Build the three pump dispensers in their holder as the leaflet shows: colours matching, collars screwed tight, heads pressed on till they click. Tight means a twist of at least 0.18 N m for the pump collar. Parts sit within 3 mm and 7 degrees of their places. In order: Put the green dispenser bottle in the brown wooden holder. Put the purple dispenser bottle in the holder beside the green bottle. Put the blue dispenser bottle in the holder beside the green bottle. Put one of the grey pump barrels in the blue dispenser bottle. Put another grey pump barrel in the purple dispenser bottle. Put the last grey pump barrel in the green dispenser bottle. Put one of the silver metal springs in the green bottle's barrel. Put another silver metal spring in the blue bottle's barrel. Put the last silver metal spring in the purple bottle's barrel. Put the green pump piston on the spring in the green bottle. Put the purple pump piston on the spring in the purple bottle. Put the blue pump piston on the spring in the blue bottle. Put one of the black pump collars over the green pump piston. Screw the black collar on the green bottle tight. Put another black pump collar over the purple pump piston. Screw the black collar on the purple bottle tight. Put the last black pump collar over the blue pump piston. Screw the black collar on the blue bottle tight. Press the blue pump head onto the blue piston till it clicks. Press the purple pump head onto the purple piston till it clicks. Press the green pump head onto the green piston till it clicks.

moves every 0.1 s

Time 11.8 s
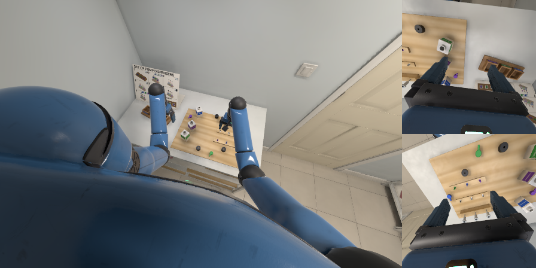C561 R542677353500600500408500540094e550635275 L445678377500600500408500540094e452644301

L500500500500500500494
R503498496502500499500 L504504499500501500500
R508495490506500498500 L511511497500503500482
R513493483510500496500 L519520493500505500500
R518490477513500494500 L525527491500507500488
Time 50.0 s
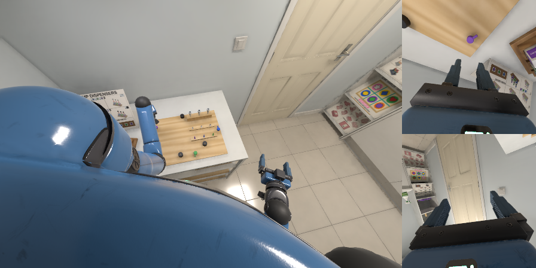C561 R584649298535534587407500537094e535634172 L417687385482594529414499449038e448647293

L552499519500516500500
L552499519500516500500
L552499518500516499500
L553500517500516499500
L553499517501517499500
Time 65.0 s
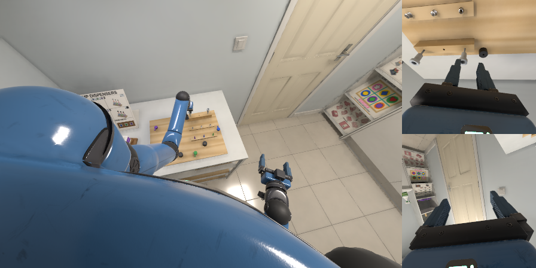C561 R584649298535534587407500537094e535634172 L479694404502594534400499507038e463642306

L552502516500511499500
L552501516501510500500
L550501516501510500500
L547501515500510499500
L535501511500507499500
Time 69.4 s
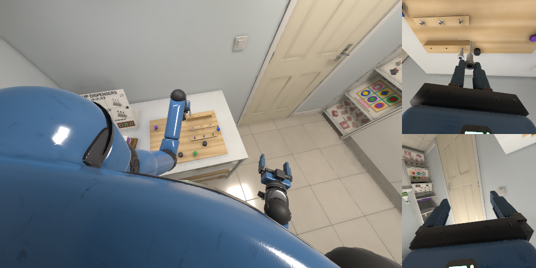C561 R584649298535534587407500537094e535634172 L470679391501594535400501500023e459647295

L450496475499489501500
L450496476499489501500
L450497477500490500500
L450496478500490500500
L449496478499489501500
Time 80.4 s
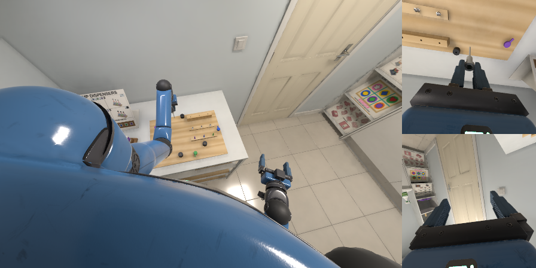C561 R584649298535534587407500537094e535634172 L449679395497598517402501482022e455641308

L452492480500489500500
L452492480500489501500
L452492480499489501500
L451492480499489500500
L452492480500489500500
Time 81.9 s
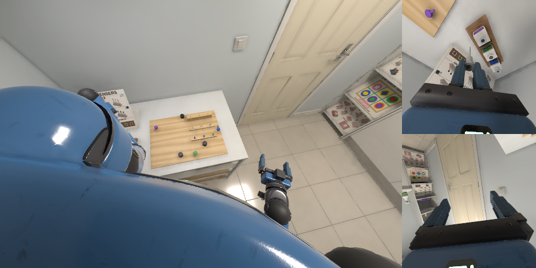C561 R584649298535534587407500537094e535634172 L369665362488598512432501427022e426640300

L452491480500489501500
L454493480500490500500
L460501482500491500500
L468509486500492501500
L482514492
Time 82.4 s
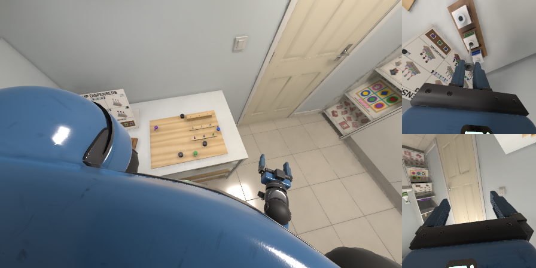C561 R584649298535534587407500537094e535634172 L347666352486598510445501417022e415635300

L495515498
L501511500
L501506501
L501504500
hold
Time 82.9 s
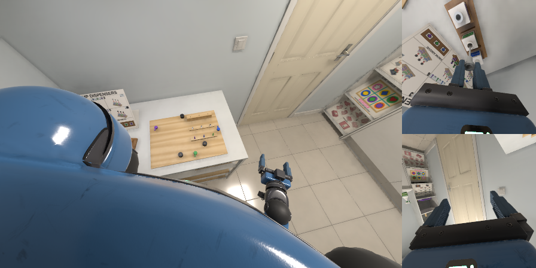C561 R584649298535534587407500537094e535634172 L347670352485598510445500417022e415635298

L500501500
hold
hold
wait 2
L500507500
L500515501499500500500
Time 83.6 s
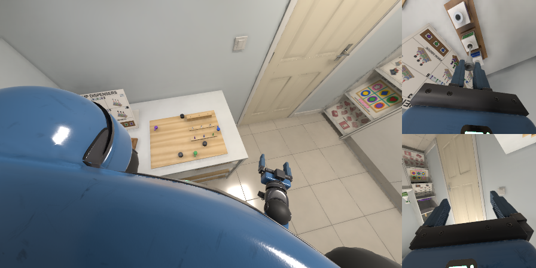C561 R584649298535534587407500537094e535634172 L347673352485598510445500417022e415636298

L500520501
L500522501
L501524500
L501524500
L500524499
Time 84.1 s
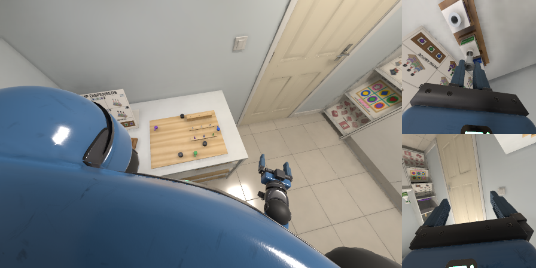C561 R584649298535534587407500537094e535634172 L347686353485599509445500417022e417637297

L500524499
L500522500
L500519500
L500513500
L500507500
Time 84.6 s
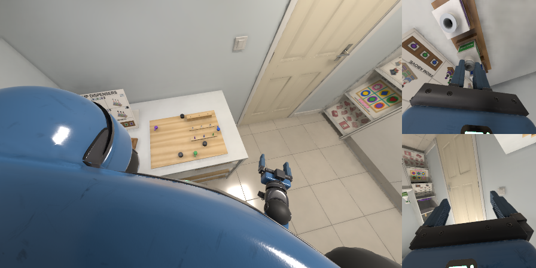C561 R584649298535534587407500537094e535634172 L347696353485599509445500417022e418637297

L500503500
hold
hold
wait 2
L500500500500500499516
hold
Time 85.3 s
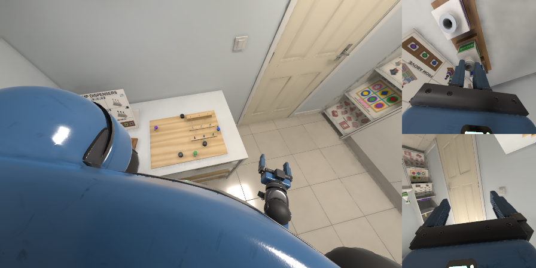C561 R584649298535534587407500537094e535634172 L347696353486599509445500417022e417637297

hold
hold
hold
hold
L500498500
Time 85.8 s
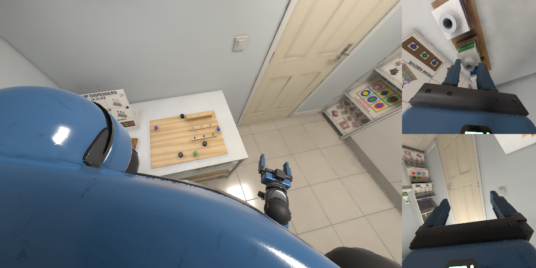C561 R584649298535534587407500537094e535634172 L347696353486599509445500417038e417637297

L500487500
L502476500
L513472502500503500500
L525476506499507500497
L538490510498510499500
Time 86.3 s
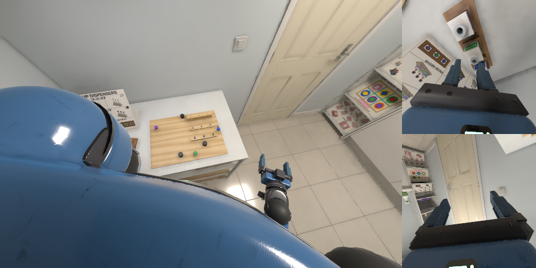C561 R584649298535534587407500537094e535634172 L354685355486599510439499421038e421639297

L548506512498513498500
L553513513499514498500
L553513513499514499497
L552513512498515499500
L552513512498515498500
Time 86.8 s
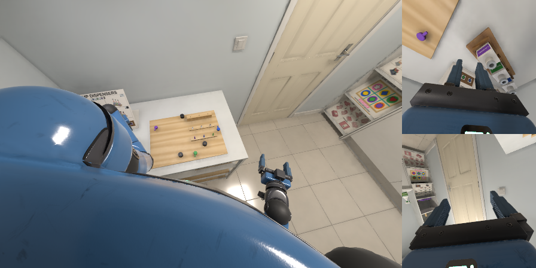C561 R584649298535534587407500537094e535634172 L380691361491599509422498438032e435645293

L552513512499514498500
L552512512499514498496
L552512512499514498500
L552513512498514498500
L552513513498514499500
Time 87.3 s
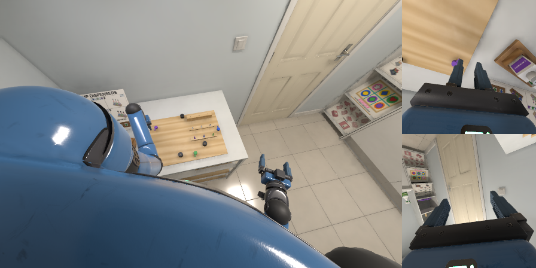C561 R584649298535534587407500537094e535634172 L412698368496600508407499464028e445648290

L552513513499514499500
L552513512499514499500
L551512512498514499500
L551512512498514499500
L551512512499515500500
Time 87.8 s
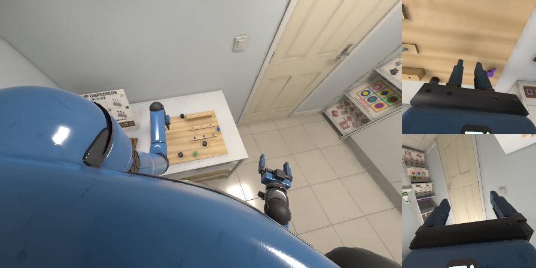C561 R584649298535534587407500537094e535634172 L441706375498600505401499490028e452648292

L552512512499515500500
L552512512498514499500
L551512512498514499500
L550512512498514499500
L550511512498513499500
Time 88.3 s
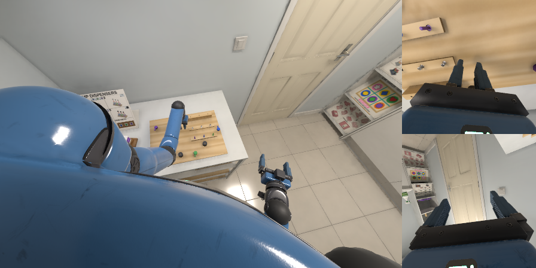C561 R584649298535534587407500537094e535634172 L469713381499600501402499517028e459645300

L546510511499512500500
L534508508499510500500
L522505505500507499500
L513502503500504499500
L507501502
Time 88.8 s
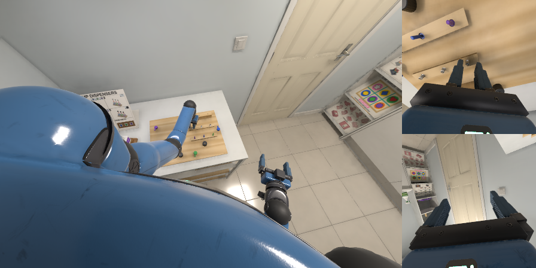C561 R584649298535534587407500537094e535634172 L483716385500600500405500531028e465641308

L503500502
L502500501
hold
L500500500500501500500
hold
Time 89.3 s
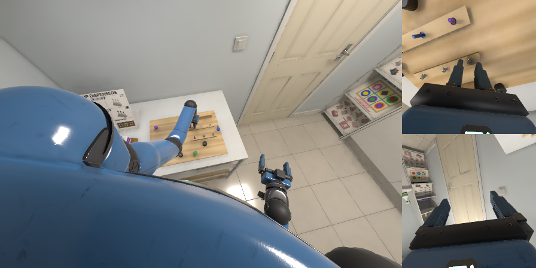C561 R584649298535534587407500537094e535634172 L484716385500600500405500532028e466640309

hold
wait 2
L500507499
L500513499500499500500
L500512499
L500507500
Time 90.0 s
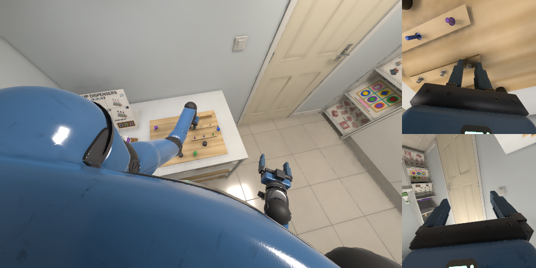C561 R584649298535534587407500537094e535634172 L484720385500600500405500531028e466640310

L500503500
hold
L500500500500500500472
hold
hold
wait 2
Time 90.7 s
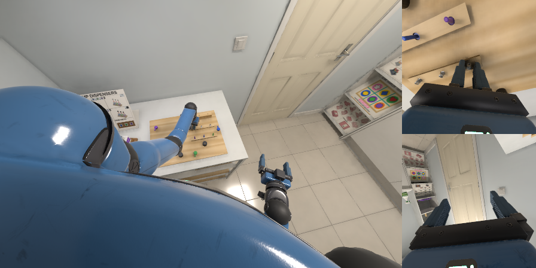C561 R584649298535534587407500537094e535634172 L484721385500600500405500531014e466639311

hold
hold
hold
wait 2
L500488499
L497476499
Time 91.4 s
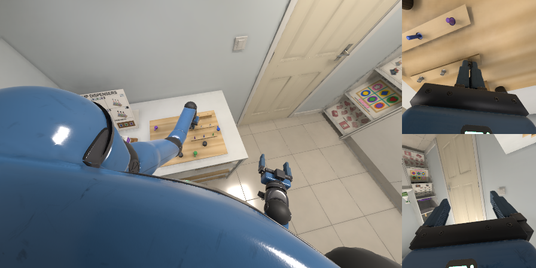C561 R584649298535534587407500537094e535634172 L484718385500600500405500531009e466640309

L482474496500496500500
L466477492500491500500
L456482488500488500500
L451485487499486500500
L450487488499486500500
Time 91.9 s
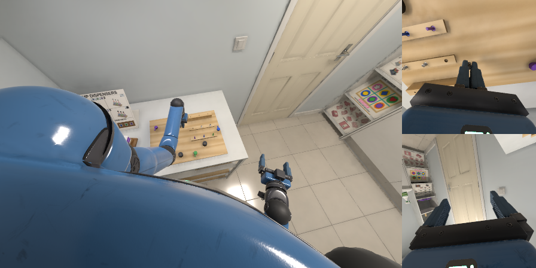C561 R584649298535534587407500537094e535634172 L466707380500600500401500515009e459645301

L450487489500486500500
L450487488500486501500
L450487487499486501500
L450487488499486500500
L450487488500486500500
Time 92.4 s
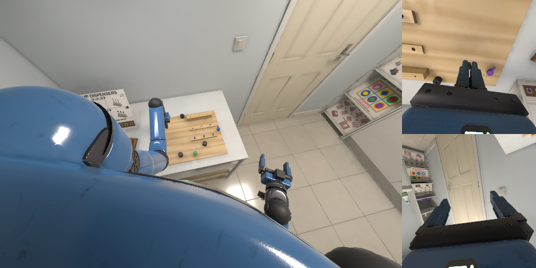C561 R584649298535534587407500537094e535634172 L436699373501600500401501486009e451647295

L450487488500487501500
L451487488500487501500
L451486488500486501500
L451486488499486501500
L450486488499487500500
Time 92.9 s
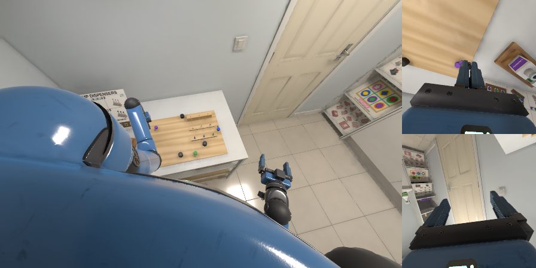C561 R584649298535534587407500537094e535634172 L408692367500600500408500461009e443646295

L451487488500487500500
L451487489500486501500
L451487489500486501500
L450486488500486500500
L450486488500487500500
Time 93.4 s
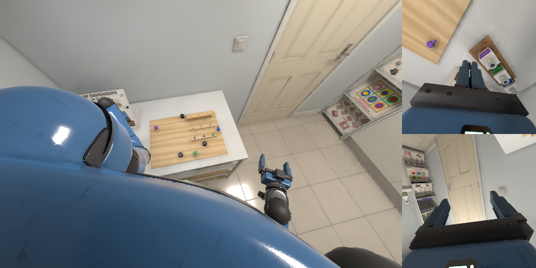C561 R584649298535534587407500537094e535634172 L384686361501600500420501440009e431642298

L451487488499487501500
L451487488499486501500
L451486488500486500500
L452487488500487500500
L458496490500489501500
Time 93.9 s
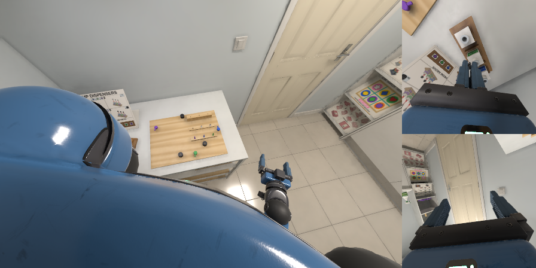C561 R584649298535534587407500537094e535634172 L354678354501600500440500420009e415634302

L466506492500491501500
L481512495500495501500
L494514499
L501512500
L502507500
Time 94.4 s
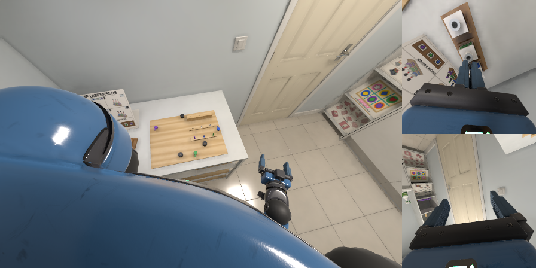C561 R584649298535534587407500537094e535634172 L347684352500600500445499417009e410630303

L501504500
L500502500
hold
hold
hold
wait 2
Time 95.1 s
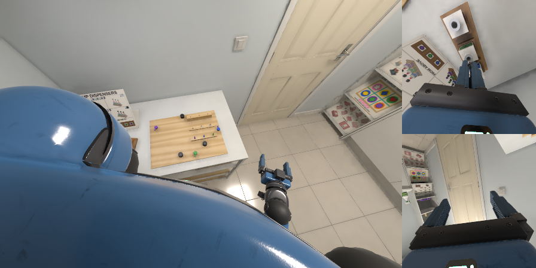C561 R584649298535534587407500537094e535634172 L347685352500600500445500417009e410630303

L500505500
L500511500
L500514500
L501513500
L501510500501499500500
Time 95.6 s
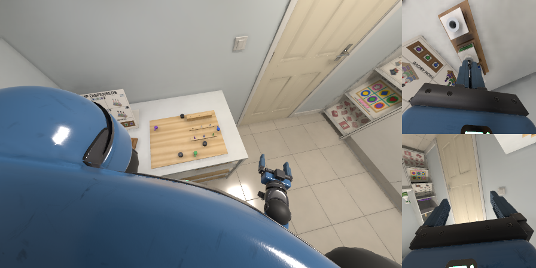C561 R584649298535534587407500537094e535634172 L347691352500600499445500417009e410630303

L500506500
L500502500500500500500
L500500500
hold
hold
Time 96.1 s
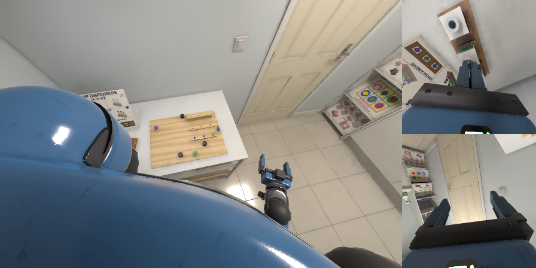C561 R584649298535534587407500537094e535634172 L347692352500600500445500416009e410630303

L500503500
L500505500500500500515
L500504500
hold
hold
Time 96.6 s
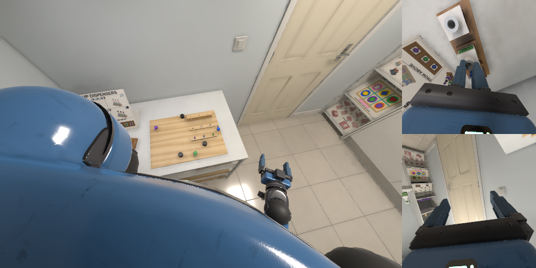C561 R584649298535534587407500537094e535634172 L347694352500600500445500416024e410630303

hold
hold
L501498500
L502487500
L507478502500502500500
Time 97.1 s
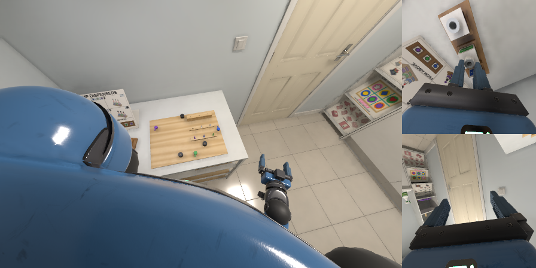C561 R584649298535534587407500537094e535634172 L348690352500600500445500416024e411631302

L525485506501507500500
L543498510501511500500
L552505512501514501500
L553505513501514501503
L553506513501514500500
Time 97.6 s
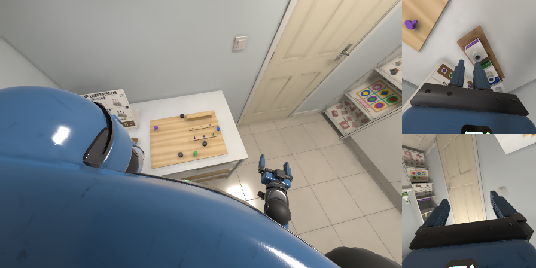C561 R584649298535534587407500537094e535634172 L372689358498600502428500431024e425640299

L552507512501514500500
L552507512502514500500
L552506512502514500500
L552506512501514501500
L552506513501513501500
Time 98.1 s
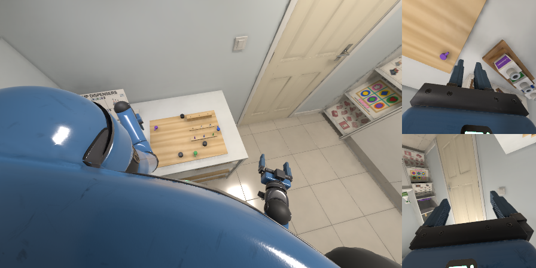C561 R584649298535534587407500537094e535634172 L401693365498600505412500453027e440646293

L552506513501513500500
L552506513501514500500
L552506512502514500500
L552505512502514500500
L552505512502514500500
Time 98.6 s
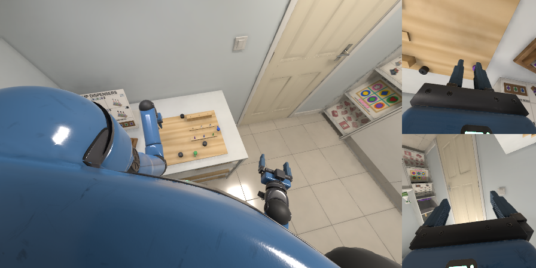C561 R584649298535534587407500537094e535634172 L430696372498600508403500478027e449648290

L552505513502513500500
L552506513501513499500
L552506513501514499500
L552506513502514499500
L553505513502514499500
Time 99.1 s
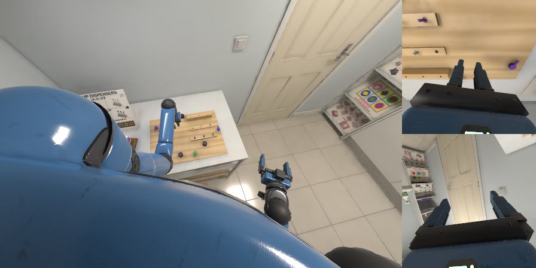C561 R584649298535534587407500537094e535634172 L459700379501599511400500503027e456648292

L553505512502514499500
L553506512502514499500
L552506513502514499500
L552505513502514499500
L552505512502513499500
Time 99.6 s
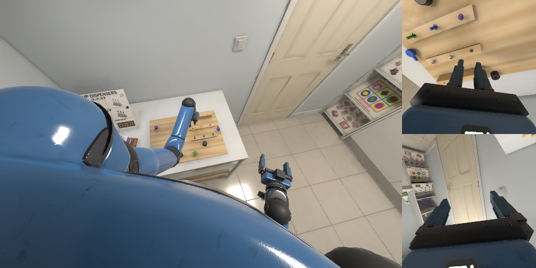C561 R584649298535534587407500537094e535634172 L488703386505599513405501530027e464645300

L552505512502513499500
L553505513501514499500
L551506513501514499500
L545511511502512499500
L537517508502510500500
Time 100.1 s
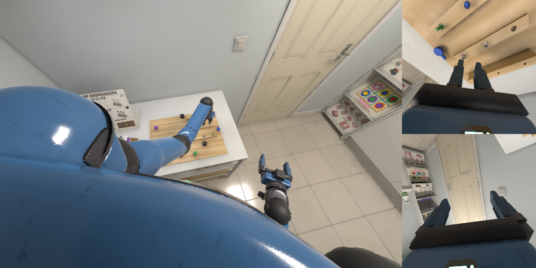C561 R584649298535534587407500537094e535634172 L515708392509599514415500552027e476637311

L521519505
L506517502
L499512500500500499500
L498508500
hold
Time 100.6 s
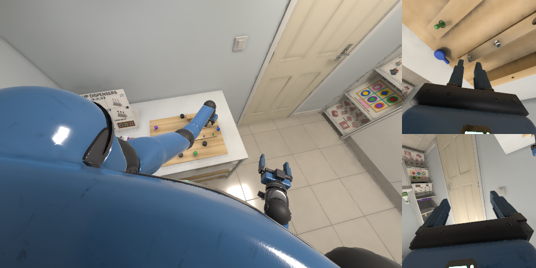C561 R584649298535534587407500537094e535634172 L519715393510599514416500555027e480633316

L499502500
L500501500
hold
hold
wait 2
L500507500
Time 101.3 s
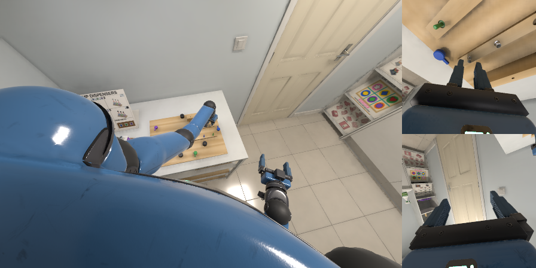C561 R584649298535534587407500537094e535634172 L519716393510598514416500555027e480633316

L500513499
L500512499
L500508500
hold
hold
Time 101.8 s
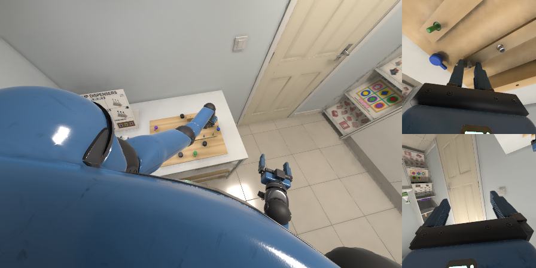C561 R584649298535534587407500537094e535634172 L519721393510599514416500555027e481630319

L499500499
L499500499500500500473
L500500500
hold
hold
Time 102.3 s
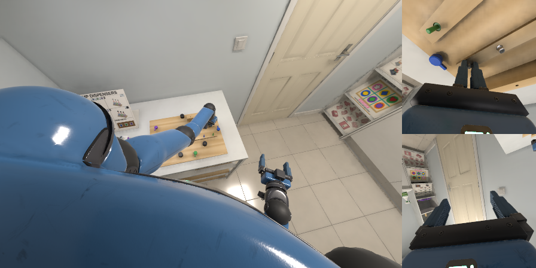C561 R584649298535534587407500537094e535634172 L519721393510598514416500555013e481631319

hold
hold
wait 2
L500487500
L497475499
L480475496500496500500
